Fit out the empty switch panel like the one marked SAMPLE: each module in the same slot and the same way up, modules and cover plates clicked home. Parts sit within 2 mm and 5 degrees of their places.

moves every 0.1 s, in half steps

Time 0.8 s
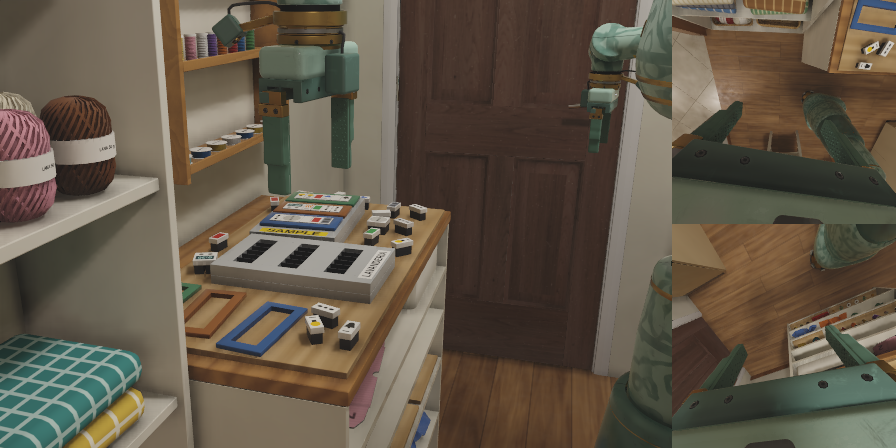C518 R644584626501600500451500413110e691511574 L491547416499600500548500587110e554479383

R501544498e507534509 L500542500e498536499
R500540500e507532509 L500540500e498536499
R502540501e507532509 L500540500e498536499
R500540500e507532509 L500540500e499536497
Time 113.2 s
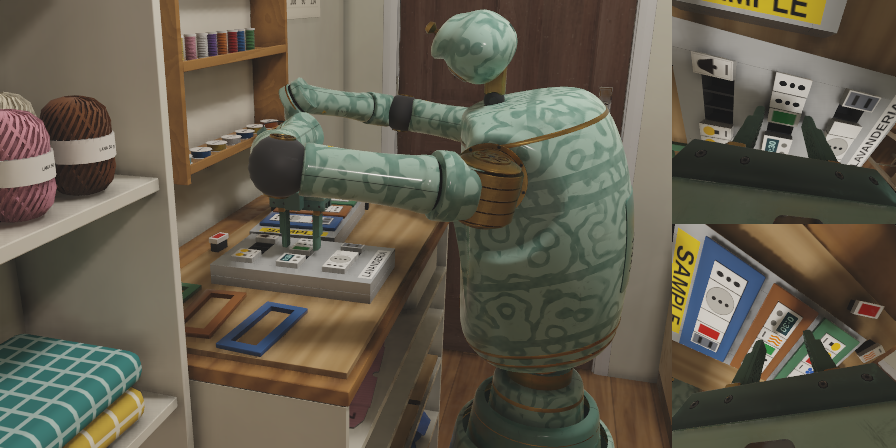C518 R477612644500600500448500585053e540571676 L481619568500600501595500470053e477561496

L482480516507480499500
L468484528512466498500
L456486540516452498500
L448490549522442501500
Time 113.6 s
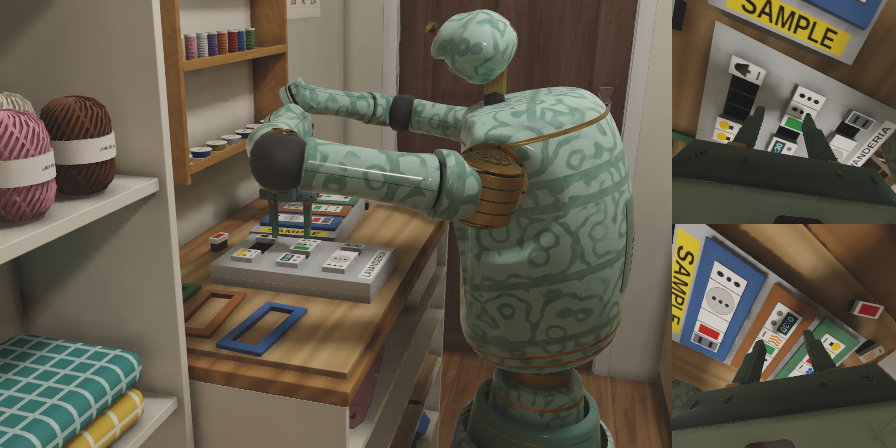C518 R477612644500600500448500585053e540571676 L474615574500600508600500493053e477560498

L442492553523438501500
L438492552524436504500
L436494551523436508500
L436498553521434511500
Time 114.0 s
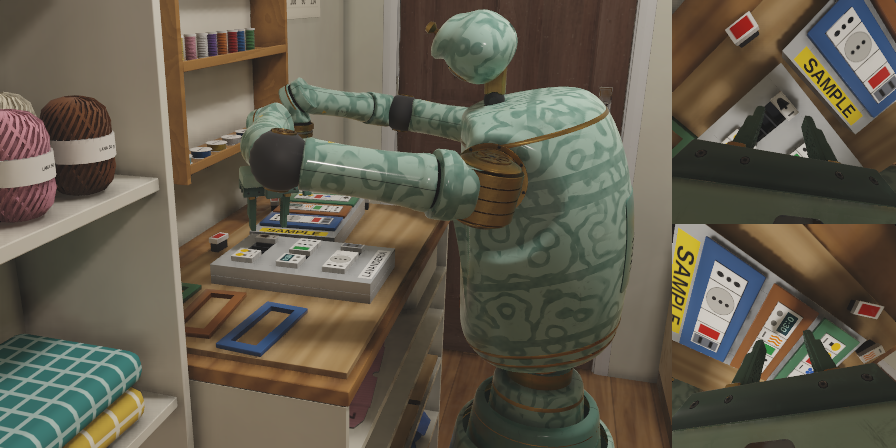C518 R477612644500600500448500585053e540571676 L461614585491597523592500538053e477561501

L436500553520434513500
L435500550519436517500
L436502546518438519500
L441502540516442518500
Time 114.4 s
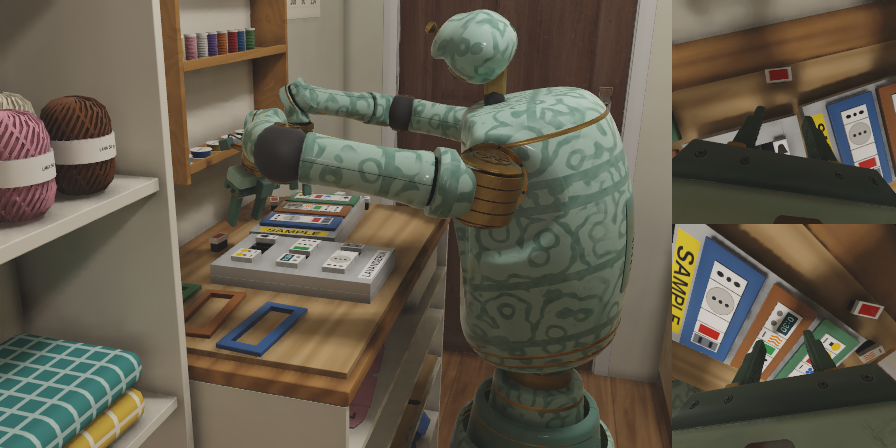C518 R477612644500600500448500585053e540571676 L448614595470592526565500576053e478560510

L450502535513450516500
L465502524507466514500
L481500514505480509500
L491498505502490505500
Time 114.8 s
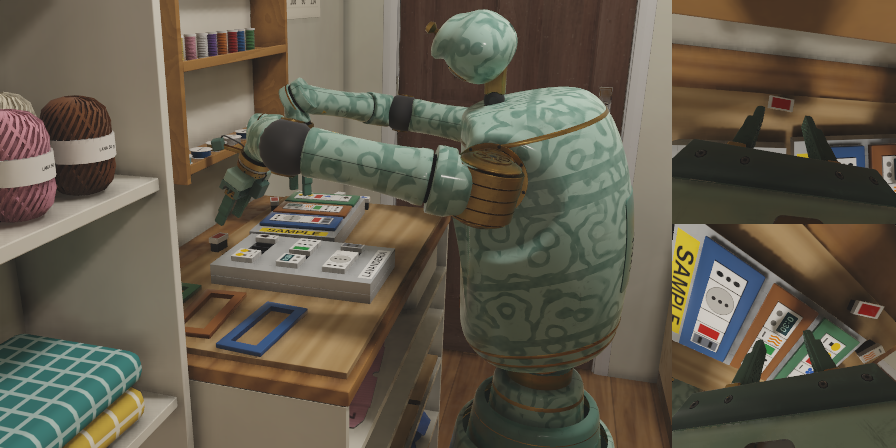C518 R477612644500600500448500585053e540571676 L440615601456587521544500590053e479560519

hold
hold
hold
L484520502
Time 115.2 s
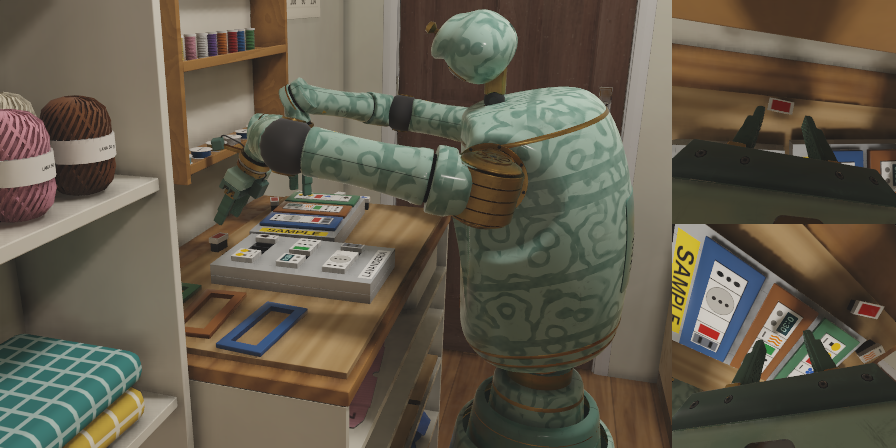C518 R477612644500600500448500585053e540571676 L439615601454587521541500591053e479559519

L469540506500498500500
L471546507
L482538505
L495526502
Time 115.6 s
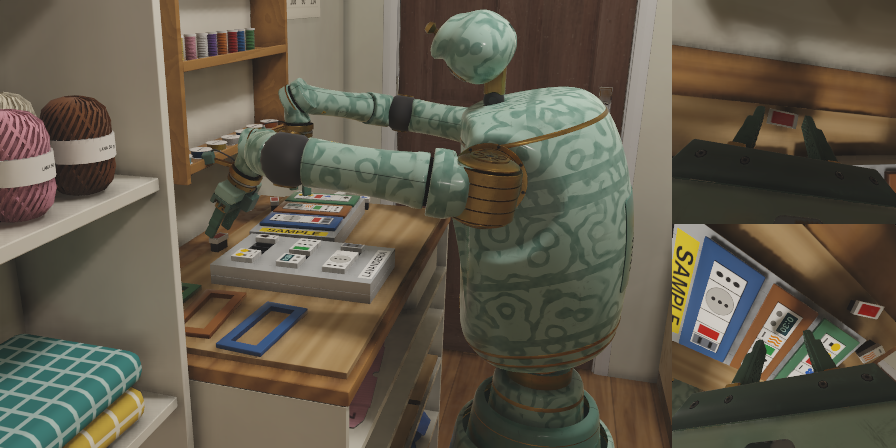C518 R477612644500600500448500585053e540571676 L434623602454587520540500591053e479566523

L500516500500500500460
L501508498500500500460
L503502499500500500460
L501502498500500500490
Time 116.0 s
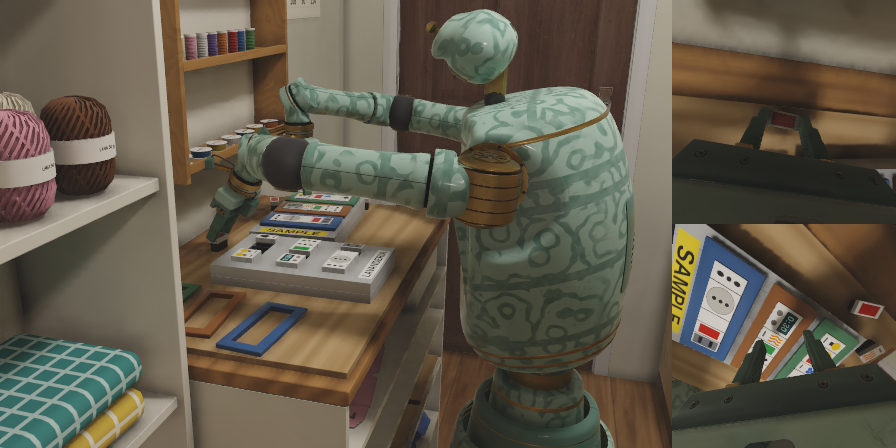C518 R477612644500600500448500585053e540571676 L433625602454587520540500591043e479567523

L503500499500500500490
L505484498500500500490
L509464495
L520444494
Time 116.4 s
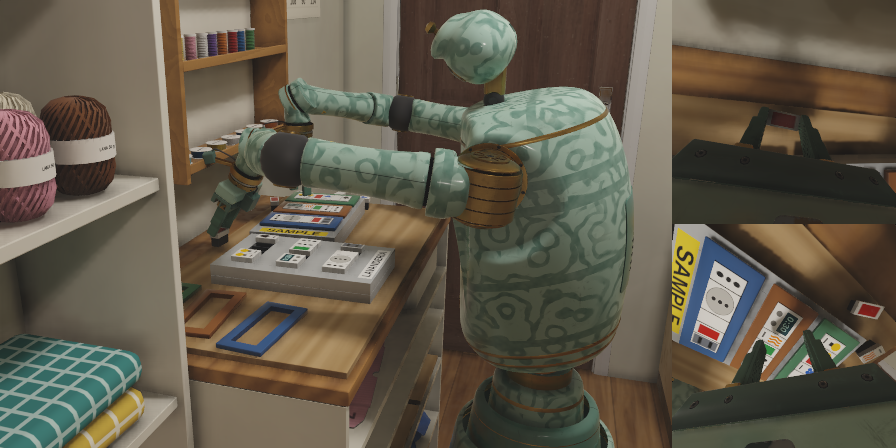C518 R477612644500600500448500585053e540571676 L434621602454587520540500591043e479565522

L531440489500502500500
L526450485500512500500
L518466479501524498500
L519480471499542497500
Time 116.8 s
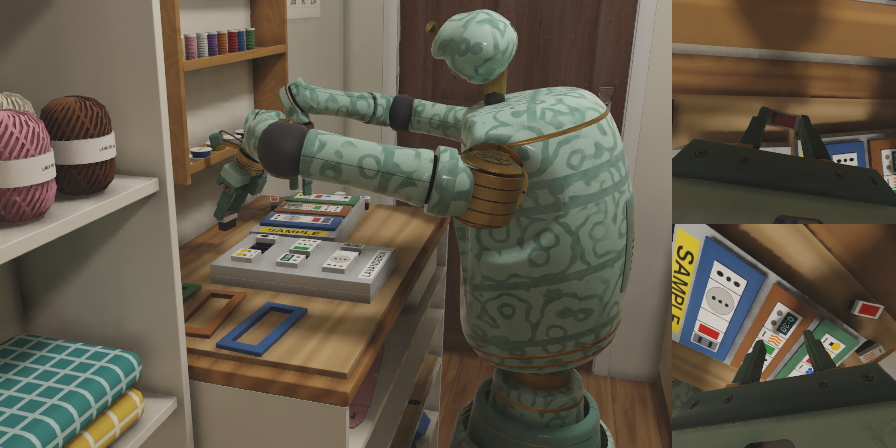C518 R477612644500600500448500585053e540571676 L440611598457587526551500586043e478560515

L526486461500558500500
L531490453500568500500
L534494447501574498500
L535496445501578498500
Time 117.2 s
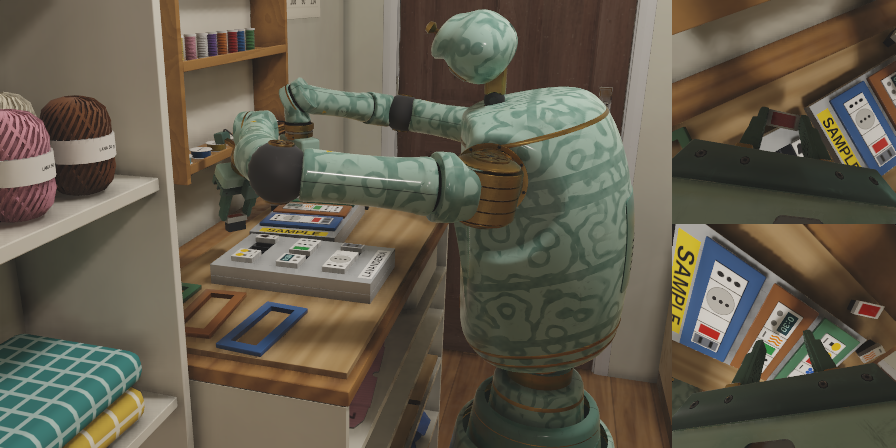C518 R477612644500600500448500585053e540571676 L446610588475587543586500550043e477564497

L535500443500578500500
L538502442498578499500
L538506442499578497500
L534506447501570498500
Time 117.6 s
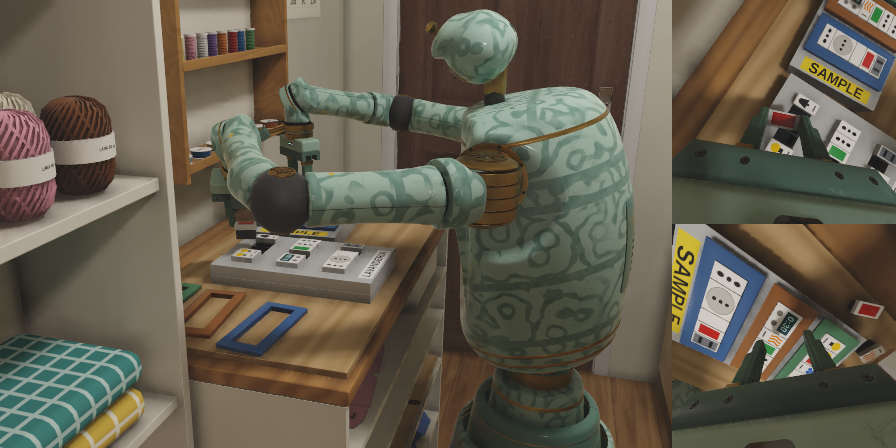C518 R477612644500600500448500585053e540571676 L453610576501587550600500497043e478572483

L529506454501560498500
L521504466498542499500
L513502480498526499500
L506500492500512500500
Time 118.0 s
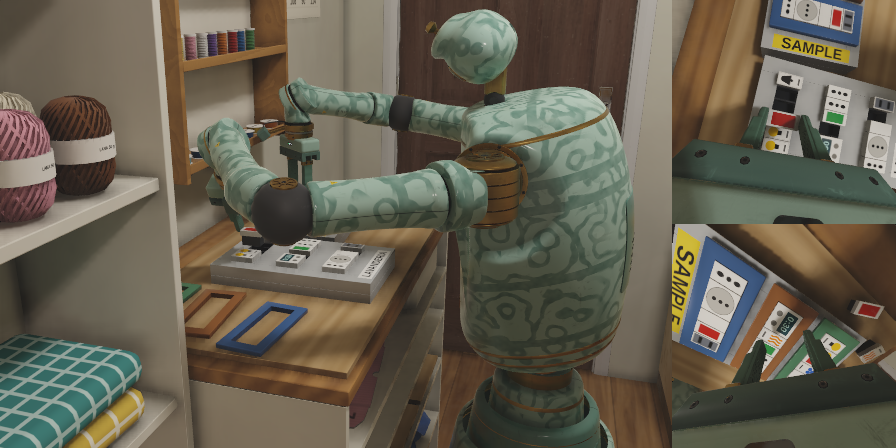C518 R477612644500600500448500585053e540571676 L457611570515587548595500470043e479575480

hold
hold
hold
L502506501
L501512503
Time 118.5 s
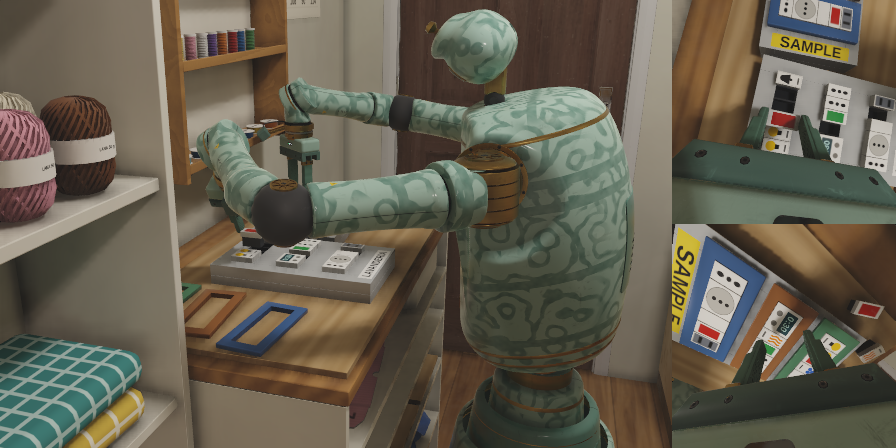C518 R477612644500600500448500585053e540571676 L457612570515587548595500470043e479575480

L501516503
L500516500
L503516499
L503516499
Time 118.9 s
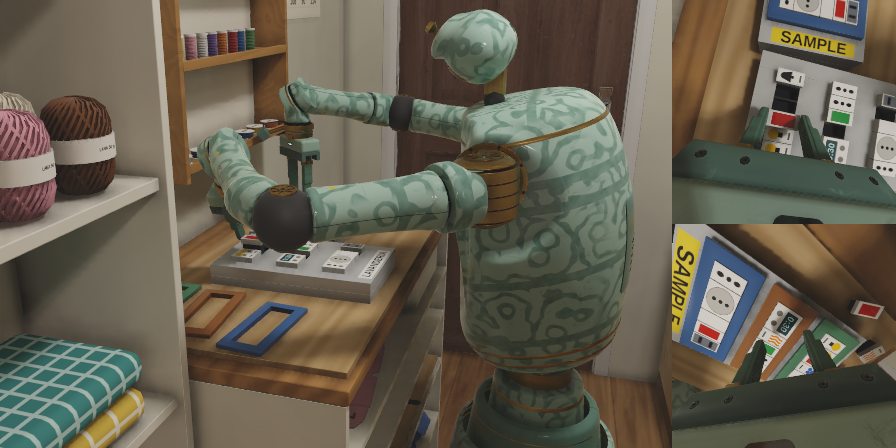C518 R477612644500600500448500585053e540571676 L457616571515586548595500470043e479577480

L500520500
L500526500
L502530501
L503532503500500500500
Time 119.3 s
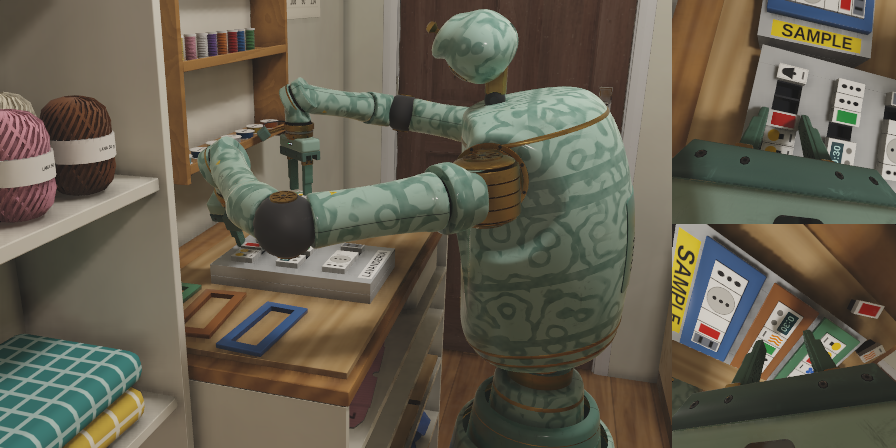C518 R477612643500600500448500585053e540571676 L457619571515586549595501470043e480579479

L505530504e499508502
L504534506
hold
L503524503
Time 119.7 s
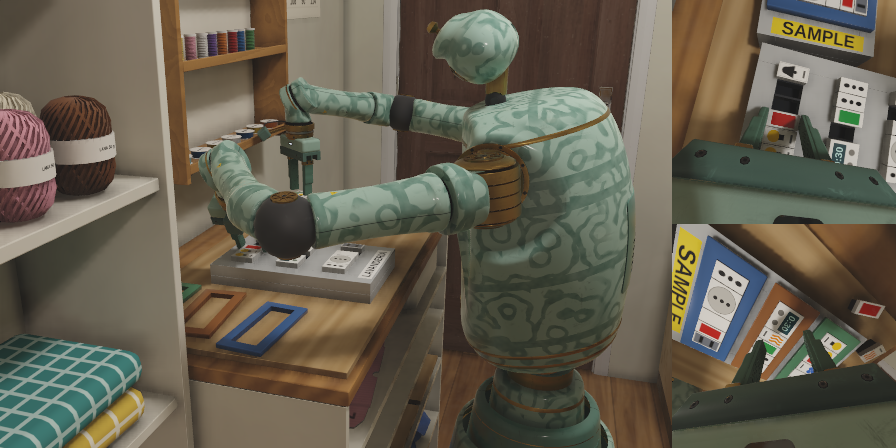C518 R477612643500600500448500585053e540571676 L457620571514586549595501470043e480580479

L501514503
L502506501
L502504501
L502502501
hold
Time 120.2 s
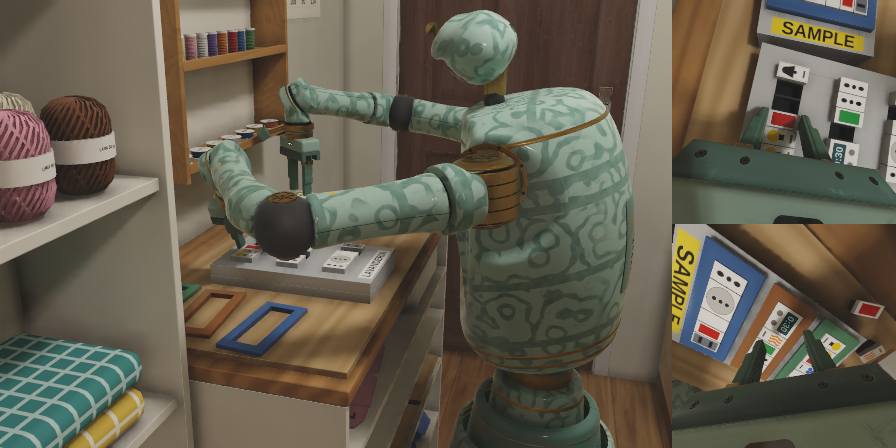C518 R477612644500600500448500585053e540571676 L457620571515586549595501470043e480579479

hold
L502500501498500499510
L502496501
L502486501
R502498501500502500509 L502474496
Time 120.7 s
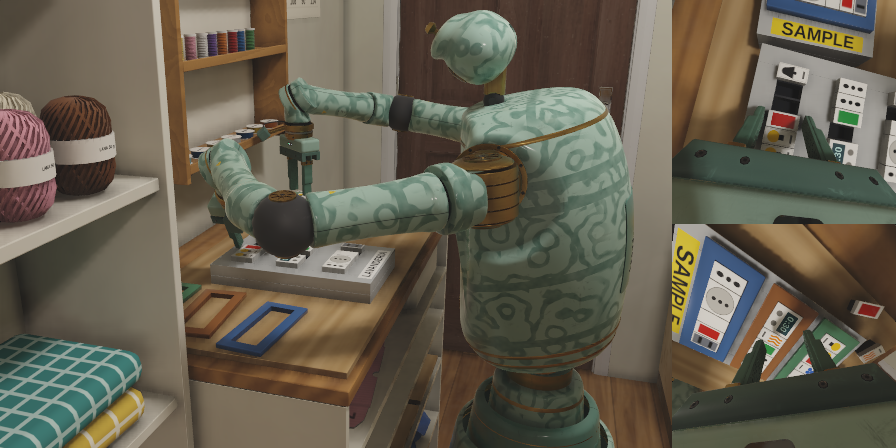C518 R477612644500600500448500585053e540571676 L457619571515586548595500470053e480579479

R506498507500512500500 L500472480496500500500
R511498514500524500509 L500476461490500502500
R521498522500544500500 L498480429482500505500
R530498532500560500508 L497480403474500509500
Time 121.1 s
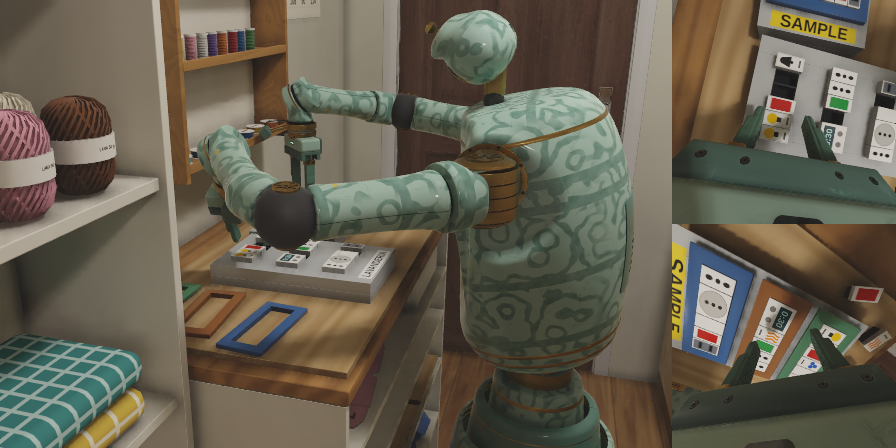C518 R479612647500600500464500593070e543570678 L457614563513590542595500470053e481574475

R533498540500570500500 L498482384469502511500
R531498544500576500500 L498486375466502509500
R527498544501578498500 L496492369466500509500
R525500543501580498500 L496496369466500509500
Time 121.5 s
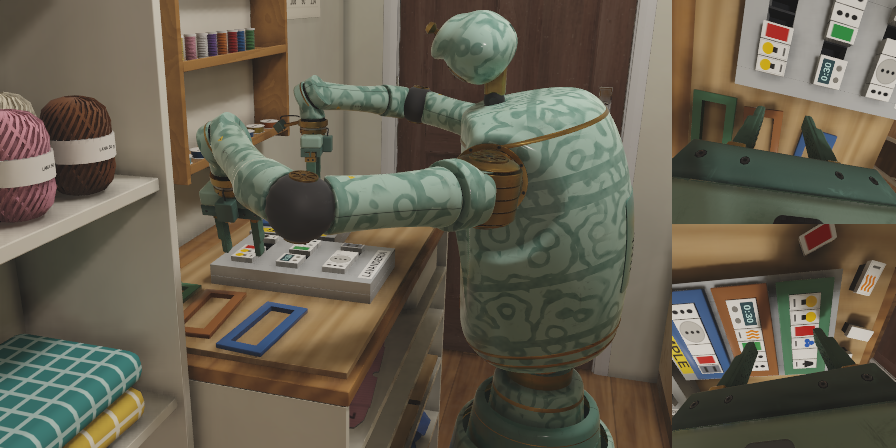C518 R485612655500600500517500598078e552567684 L456611537506598521595500470053e487568463

R520500544501580498500 L497500381467500510500
R515502546500580500500 L497502401473500508500
R510504548501578498500 L498502429481500505500
R504504545501578498500 L499500458488500503500
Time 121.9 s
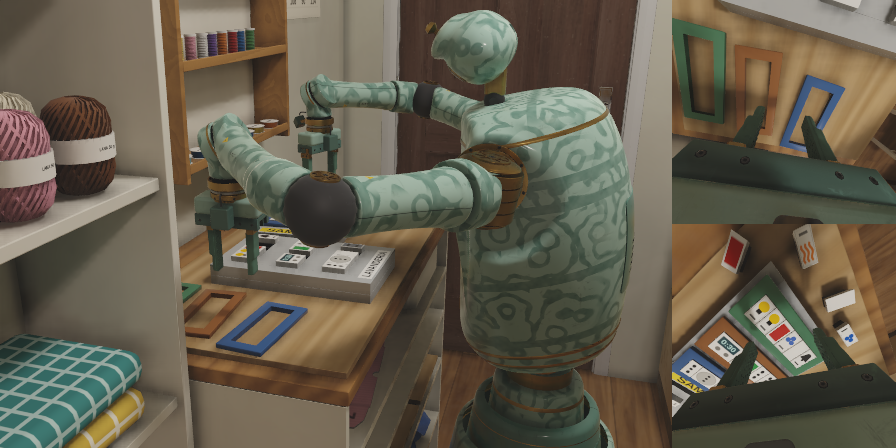C518 R489612665500600500569500572078e558564687 L455612517501600503595500470053e493566454

R500504546503578499500 L500500480
R495504548502580501500
R488506547500580500500
R484508547500578500500
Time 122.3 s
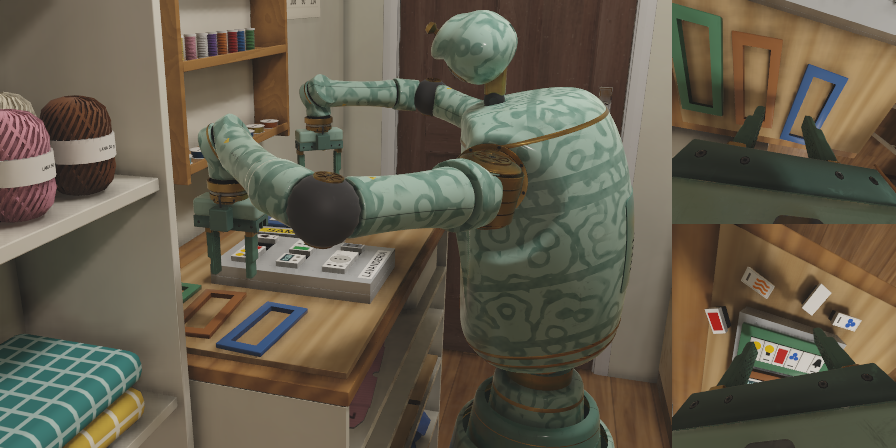C518 R488613675500600500597500522078e559563687 L455612514500600500595500470053e494566454

R479508548501578498500e484490491
R477508547503578499500e483486488
R477506542502570501500
R480506535502560501500
